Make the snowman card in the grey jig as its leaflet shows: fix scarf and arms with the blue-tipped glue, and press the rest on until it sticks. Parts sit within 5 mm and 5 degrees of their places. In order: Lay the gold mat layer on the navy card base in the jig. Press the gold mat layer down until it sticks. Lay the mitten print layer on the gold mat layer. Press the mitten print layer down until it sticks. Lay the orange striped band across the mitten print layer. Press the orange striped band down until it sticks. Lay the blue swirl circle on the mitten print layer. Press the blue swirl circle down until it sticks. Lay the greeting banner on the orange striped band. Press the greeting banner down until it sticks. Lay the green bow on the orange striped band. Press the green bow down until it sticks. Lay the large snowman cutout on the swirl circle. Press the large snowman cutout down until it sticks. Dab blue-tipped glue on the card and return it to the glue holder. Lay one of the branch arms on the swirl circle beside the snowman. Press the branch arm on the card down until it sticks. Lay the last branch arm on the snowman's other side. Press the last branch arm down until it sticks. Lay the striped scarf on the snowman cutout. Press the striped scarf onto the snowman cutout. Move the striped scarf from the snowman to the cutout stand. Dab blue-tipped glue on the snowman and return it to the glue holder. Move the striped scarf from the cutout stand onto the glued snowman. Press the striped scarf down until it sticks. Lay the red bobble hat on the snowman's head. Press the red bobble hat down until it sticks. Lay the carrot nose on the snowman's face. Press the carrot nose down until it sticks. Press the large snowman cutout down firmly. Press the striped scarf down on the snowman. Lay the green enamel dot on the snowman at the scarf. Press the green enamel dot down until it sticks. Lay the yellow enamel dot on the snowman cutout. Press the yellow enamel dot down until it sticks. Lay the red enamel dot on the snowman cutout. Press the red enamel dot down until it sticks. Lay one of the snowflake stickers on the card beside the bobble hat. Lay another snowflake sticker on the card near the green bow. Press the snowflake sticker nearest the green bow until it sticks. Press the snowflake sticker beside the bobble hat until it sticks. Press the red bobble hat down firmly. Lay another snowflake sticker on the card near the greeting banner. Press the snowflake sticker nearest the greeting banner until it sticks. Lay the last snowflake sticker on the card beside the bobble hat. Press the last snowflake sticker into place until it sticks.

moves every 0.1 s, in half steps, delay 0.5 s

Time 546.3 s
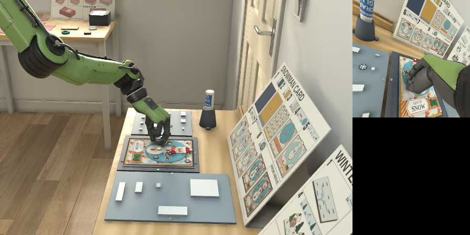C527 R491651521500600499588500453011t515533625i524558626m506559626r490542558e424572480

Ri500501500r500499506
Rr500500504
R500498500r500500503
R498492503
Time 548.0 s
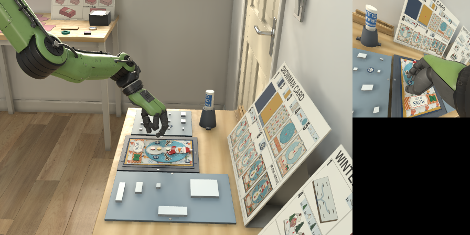C527 R488646525502600503587500451021t515529625i524565626m507565626r490540566e424572478

hold
R499516502500500503500
R499530502502500504500
R500528500502500504500
R500518500
Rt500501499
R497508500m500501501
hold
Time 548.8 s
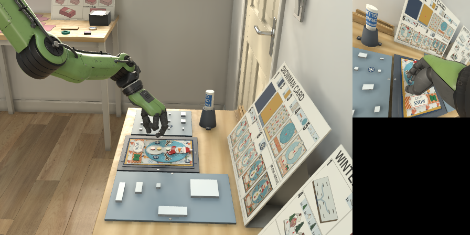C527 R488647525501600504587500451021t515529625i524565626m507565626r490540566e424572479

hold
Rm500502501
Rm500502502
hold
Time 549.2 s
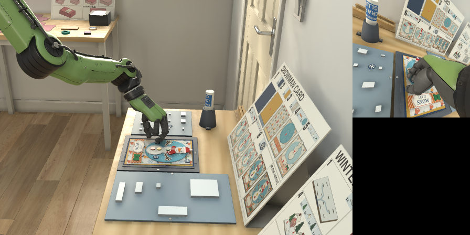C527 R488651525500600504587502451020t515529625i524565626m507564625r490540566e423573481

hold
hold
R497496500m500503502
R497484500498500499500
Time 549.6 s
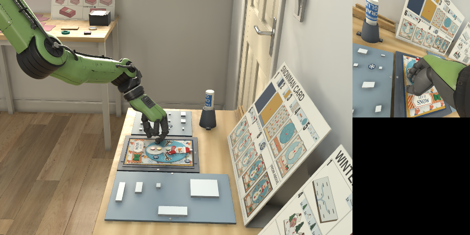C527 R488651525500600504587502451019t515530624i524565626m506564624r490540566e423573481

R498476499497502498500
R499474502m500499499
R497484500498500499500m500498499
hold
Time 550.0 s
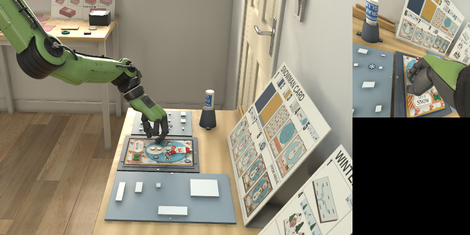C527 R488651525500600504587502451019t515530624i524565626m506564625r490540566e423573481

R500500500500500500500
hold
hold
hold
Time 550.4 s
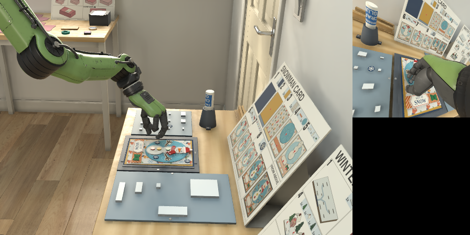C527 R488647525501600503587500450021t515530624i524565626m506566626r490540566e424572480

Rt500498500i499502500
Rt500490502i499512502m499492494
Rt500475503i496526502m499481477
Rt500465500i493534499m500480461
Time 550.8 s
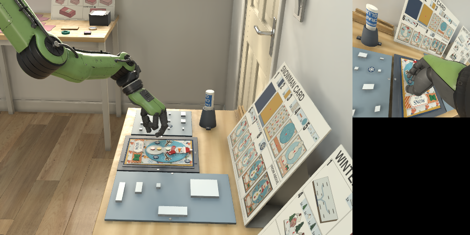C527 R488646525501600503587500451020t515530624i524565626m506565625r490540566e424572479

Rt501469497i494528496m501489459
Ri495515496m501497476
Rm500499491
Rm500501496
Rt500499500m500501497
R500500497t500508502i500497501
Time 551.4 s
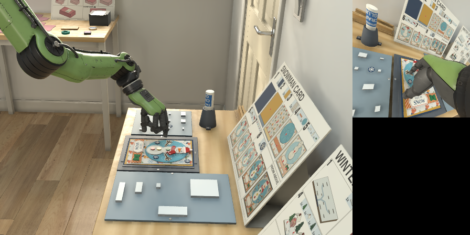C527 R488646525501600503587500451047t515506627i520591628m505546601r490540566e424572479

R500498476500504497500t500516501i500489502
R500498451497510493500t500515500
R502502425497514490500t500511495i500487497
R501506412497516490500t500509490i500490492
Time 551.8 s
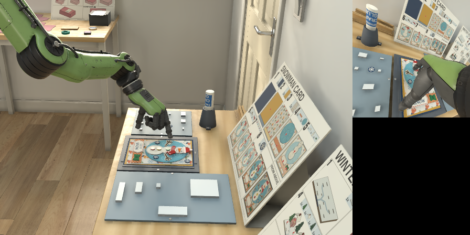C527 R488646525501600503587500451071t515488623i515605624m506543577r490540566e424572479

R500510417497516490500t500511484i500488486
R500512434497514493500t501510486i501489485
R501508461t501511492i501490490
Rt501510497i501490496
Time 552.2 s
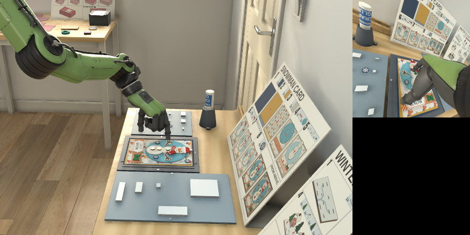C527 R488646520504600502585498448053t516502624i515596626m506544575r490540566e424571476

Rt501511499i501490499
Rt500501499i501497499m500500499
Rt499496500i500498500
Rt500502500i500497500 B502500501
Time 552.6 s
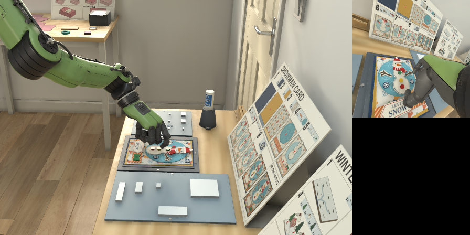C527 R488648504510600499579492439031t516515609i516579612m506544575r490540566e424568467

Rt500502499i501492498m500500499r500500499 B512500508
Rt500498500i500499500m501500500 B527500518
Rt500501500i500499500m500500501r499500500 B543501532
R503502512t501508498i501494498m500500499r500500499 B552502542
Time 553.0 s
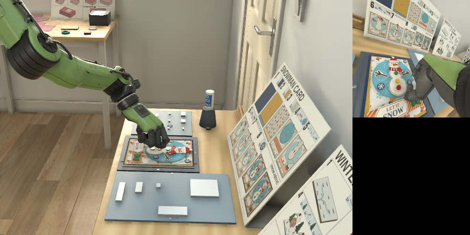C527 R488648502510599499578491439014t517526606i517568607m506544574r490540566e424567466

Rt501504500i500500501m500500501r500500501 B554503543
R499500504500500500500t501503499i501497499m500500499r501500500 B548503537
R497498495t500499502i499504502m500500501r500500501 B535502527
Rt500499501 B518502514
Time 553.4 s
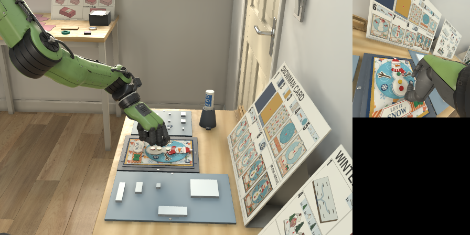C527 R490648507510599499579491439013t517525606i518564606m506543573r490540565e426567471

R498498490
R500498492
hold
hold
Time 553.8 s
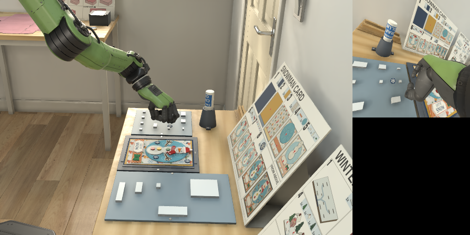C527 R496649545510599500585491448008t518530605i518563607m507543574r490540566e436567501

hold
hold
hold
B500500500
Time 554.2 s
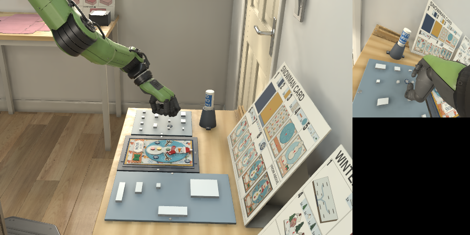C527 R496648553510599500586491450010t518529606i517565608m506543574r490540566e437567508

hold
hold
hold
hold
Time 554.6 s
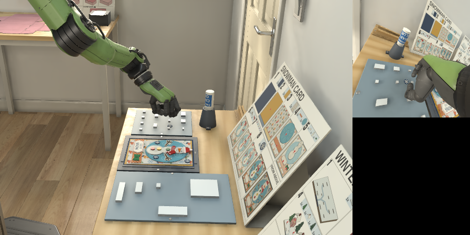C527 R496648552510599500586491450010t518529606i517565608m506543574r490540566e437567507

R508516497497500503500
R515532498496500507500
R515540498496502507500
R513534498497502506500
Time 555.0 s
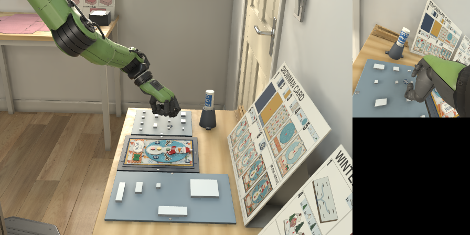C527 R496648552510599500586491450010t518529606i517565608m506543574r490540566e437567507

R507526498497502506500
R503516500
hold
hold
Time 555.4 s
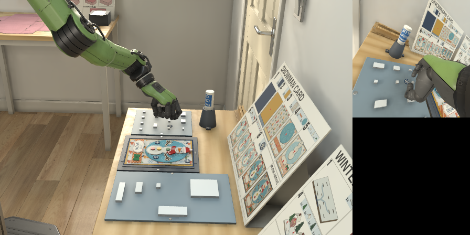C527 R498652552508600499586492450011t518529606i517565608m506543574r490540566e437569510

hold
hold
hold
Rt500505501i501495500
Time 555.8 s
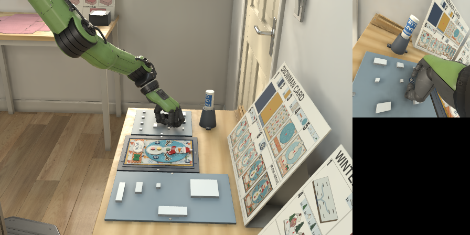C527 R499657552504600497586495449011t518529606i517565608m506543574r490540566e436571516

hold
Rt500504500i501494500
Rt500502500i500495500
Rt500498499i500499499
Rt500500499i500497498m500500499r500500499
Rt500503498i501495497m500500497r500500497
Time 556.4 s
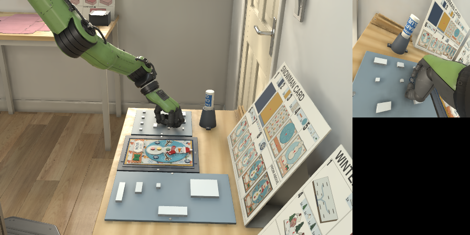C527 R499658552504600497586495449007t518531606i518563608m506543574r490540566e436571516

hold
R499500499t500504498i501494497m500500497r500500497
Rm500500497r500500497
Rm500500497
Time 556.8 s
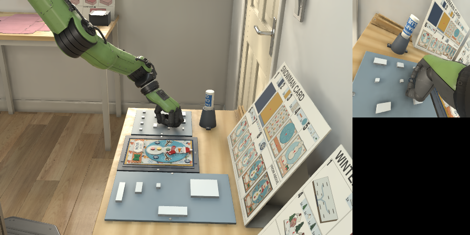C527 R500658552504600497586495449004t518532606i518560608m506543574r490540566e436571516

Rm500500497r500500497
R500502500500500500500
Rm500500497r500501497
hold
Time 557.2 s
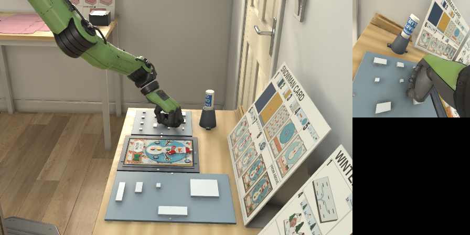C527 R500658551504600497586495449004t518533606i518560608m507543570r490540562e436571516

Rm500500497r500501498
hold
R500498500i501494498m500501498r500501499
R500492500t500502499i501495498r500502499
R500486500500498497500m500501501r500501500
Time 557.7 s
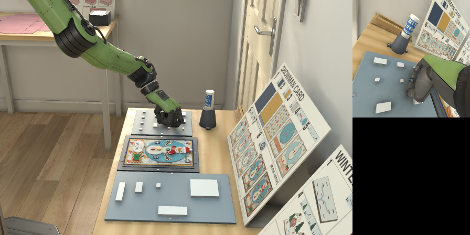C527 R499658552504600497586495449004t518533606i518560608m507544566r490541558e436571517

R499480499501496496500m500500502r500500501
R499476499503496494500t500501499i500497498m500500503r500499502
R501472499503498494500m500499503r500499503
R501476501503498494500
R500488500
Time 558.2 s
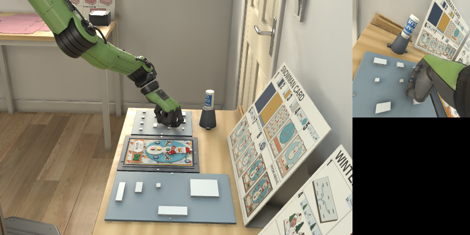C527 R500657552504600497586495449004t518533606i518560608m507544563r490543556e436571516

hold
hold
hold
B502500496
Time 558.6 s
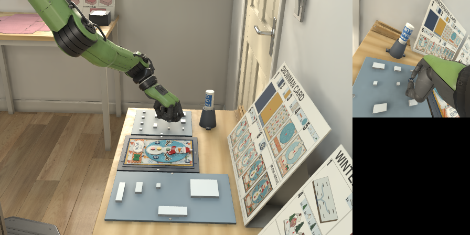C527 R500652551509600499587492451004t518533606i518560608m507544566r490542559e437569511

B509500484
B520499466
R500502500 B529499449
B536498437
B540497430
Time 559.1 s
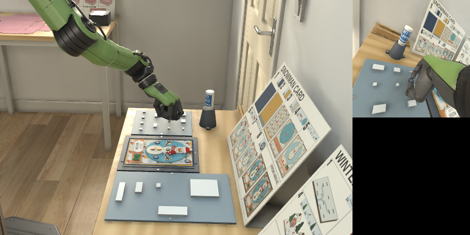C527 R500651551509600499587492451004t518533606i518560608m507544567r490542559e438568510

R501500498 B541497429
B538498436
B532498446
B524499459
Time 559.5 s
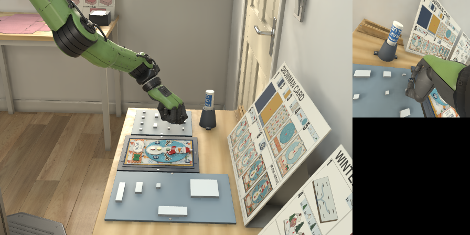C527 R504651543509600498581492443004t518533606i518560608m507544567r490542559e438568509

R498498499 B513499477
hold
R497498501
hold
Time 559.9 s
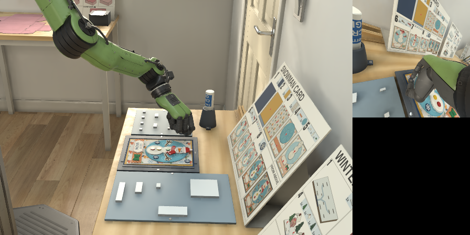C527 R510651526509600497569491428004t518533606i518560608m507544567r490542559e438568505

hold
hold
hold
R500498500
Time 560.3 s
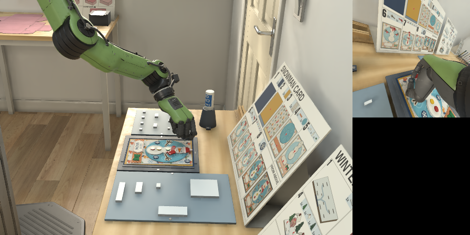C527 R511651521508600496564492424004t518533606i518560608m507544567r490542559e438568504

hold
hold
hold
hold
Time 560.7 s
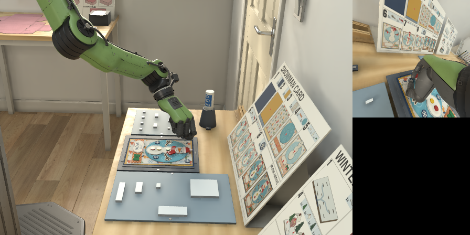C527 R511651521508600496565492424004t518533606i518560608m507544567r490542559e438568504

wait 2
R501500503504508495500
R504502506508518490500
R508504508510524491500
R508506508510522491500
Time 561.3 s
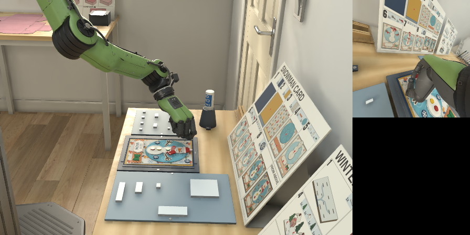C527 R511651521508600496565492424004t518533606i518560608m507544567r490542559e438568504

R507510505505516498500
R503512503501510503500
R503512503497506507500
R502512501494502508500
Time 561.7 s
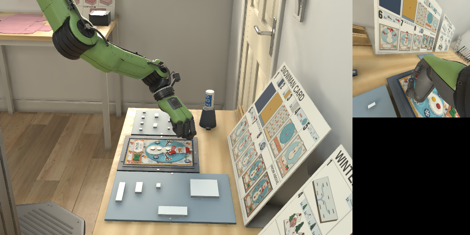C527 R511651522512599499558492419004t518533606i518560608m507544567r490542559e438568505

R500512500494500508500
R500510500497500507500
R499506502498500506500
R500504500498500504500
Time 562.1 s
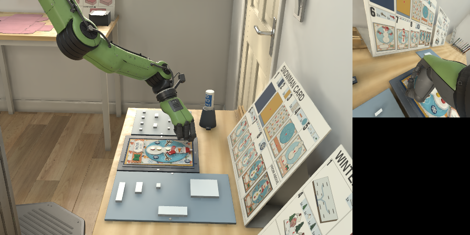C527 R513654523513599501549494413004t518533606i518560608m507544567r490542559e439570509

hold
R500500500
hold
hold
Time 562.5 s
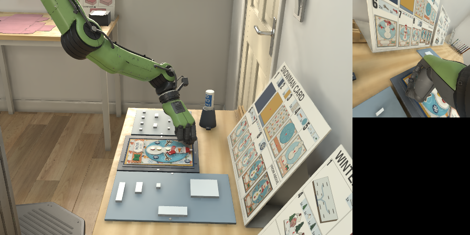C527 R513656523507600498549494413004t518533606i518560608m507544567r490542559e441572514

Ri500498499
Rt501500500i500499500
Rt500498500i500502500
Rt500497500i500503500
Rt499495501i499505500
Rt499497500i499504500m500500503r500499503
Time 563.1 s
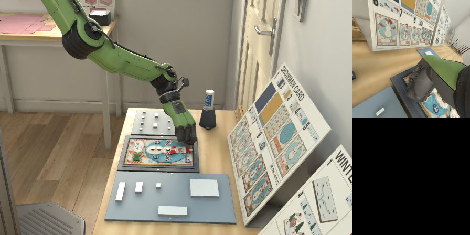C527 R513656523506600497549495413004t518533606i518560608m507544567r490542559e441572515

Rt500499500m500500505r500499505
Rm500500505r500499505
R500496500m500500504
R497490501501498498500r500500502
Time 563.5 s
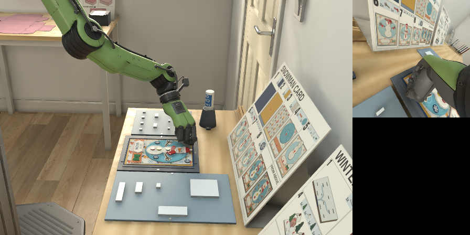C527 R513656523506600497549495413006t518531606i518561608m507544567r490542559e441572515

R495486502502494496500
R491488505502490494500
R489490506505488493500
R488492508507488494500
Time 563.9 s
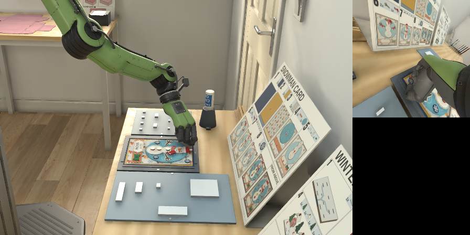C527 R513656523506600497549495413011t517528607i517565608m507543572r490540564e441572515

R488492508507486494500
R489492511507486494500
R491494507506490496500
R494498504
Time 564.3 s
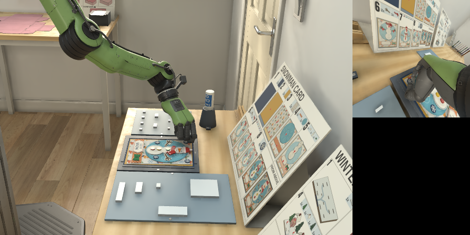C527 R512654524509600498552494415011t518528607i517565608m507543574r490540566e440571511

hold
hold
R503504497500506500500
R509506493498512499500
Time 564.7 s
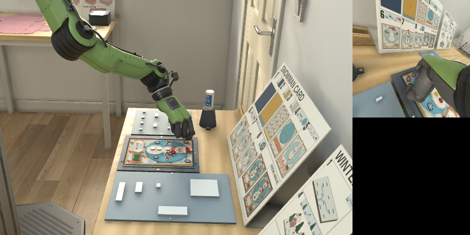C527 R510652526513599504560495420011t518528607i517565608m507543574r490540566e437569504

R513508490497514501500
R513508490497514501500
R509508493497514503500
R507508494496512505500
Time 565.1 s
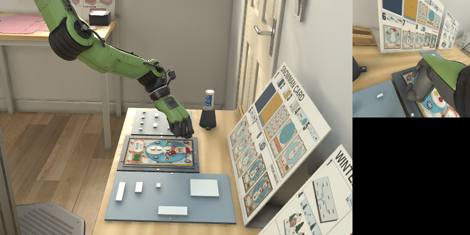C527 R509652526513599506561496421011t518528607i517565608m507543574r490540566e436569503

R503508497495506507500
R503508499495502507500
R500506500495500507500
R500504500
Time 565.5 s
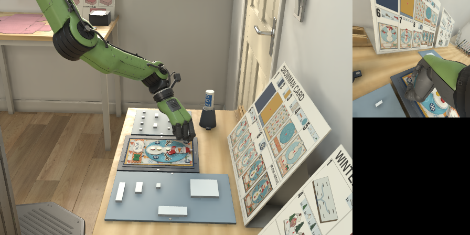C527 R511654524513599503554495416011t518528607i517565608m507543574r490540566e438570507

R500502500498500504500
R500502500
R500502500499500502500
hold
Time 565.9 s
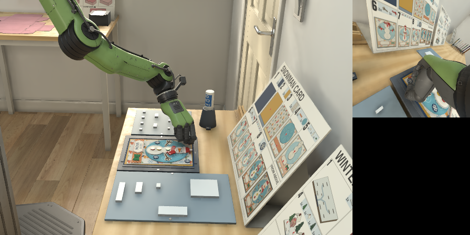C527 R512655523510600499550495413011t518528607i517565608m507543574r490540566e440571512

hold
hold
Rt500505500i501495500
hold
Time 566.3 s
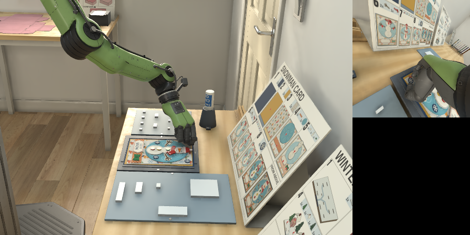C527 R512656523507600498550495413011t518528607i517565608m507543574r490540566e440572514

Ri501495500
Rt500502500i501494500
Ri500499500
Rt500497500i500499499
R499500502t500500499i500497498m500500499r500500498
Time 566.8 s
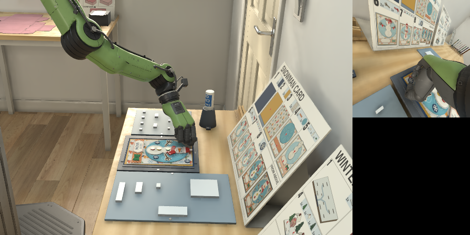C527 R512656523506600498550495413007t518531607i518563608m507543574r490540566e441572514

Rm500500497r500500497
Ri500496498r500500497
Rt500501499m500500497r500500497
Rm500500497r500501498
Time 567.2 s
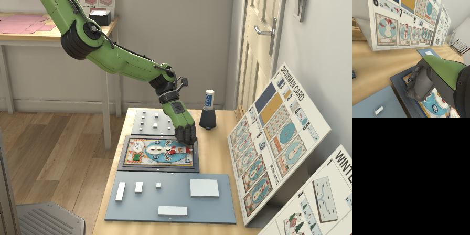C527 R512656523506600498550495413003t518533607i518560609m507543574r490540566e441572514

hold
R499498502500498500500
R499498502499494502500r500500499
R500498500498490504500
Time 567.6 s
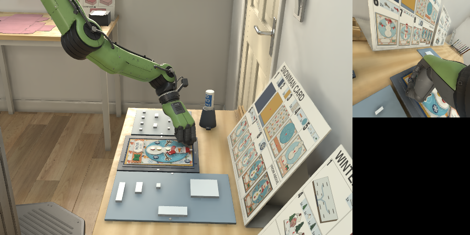C527 R512656523506600498550495413004t518533606i518560608m507543571r490541563e441572514

R500498500498488504500
R500498500499490502500
hold
hold
hold
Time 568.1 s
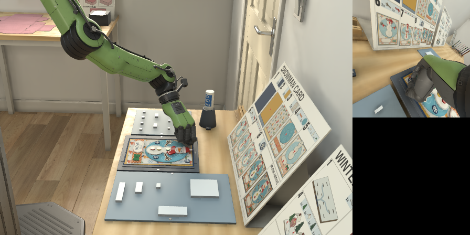C527 R512656523506600497552495415004t518533606i518560608m507543568r490541561e440572514

hold
R500500500
hold
R500500500499498502500
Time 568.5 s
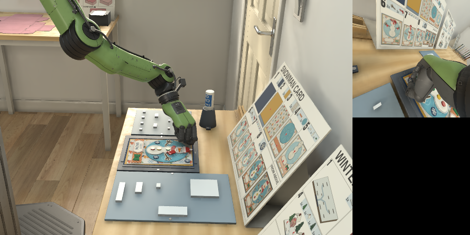C527 R512656523505600497557495418003t518533606i518559608m507543568r490541560e440571513

R499498502496492505500
R499498502496490505500
hold
R500500500
R500500500500498500500
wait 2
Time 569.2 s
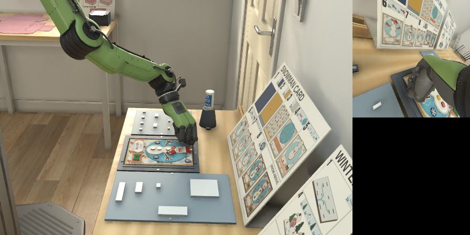C527 R512656523503600496558495419003t518533606i518559608m507543568r490541560e440571513

hold
Ri500499500
Rt500499500i500501500
Rt500498500i500502500
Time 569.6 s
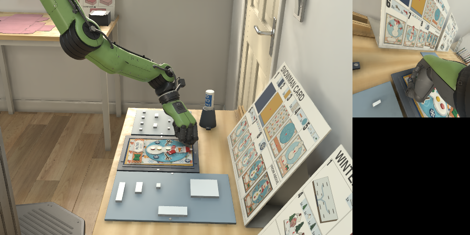C527 R512656523502600495561495421003t518533606i518559608m507543568r490541560e440571513

Rt500496501i500503500
Rt500497500i499505500m500500502r500499502
Rt500498500m500500504r500499504
Rm500500505r500499504
Ri500501500r500500503
